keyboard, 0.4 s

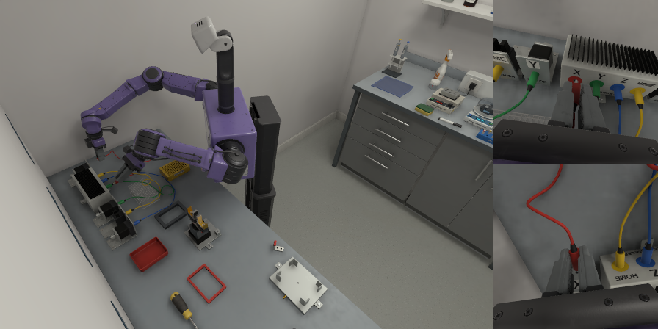R -682 1000 1077, -8 99 -7, 66 0 -75, 14. L -539 982 920, -63 53 -57, -67 0 74, 13. Base. Camera 1933, 2 69 72, 100 -3 0

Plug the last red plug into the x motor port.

R> a4 f13 s3 x14 L> a4 f13 s3 x13
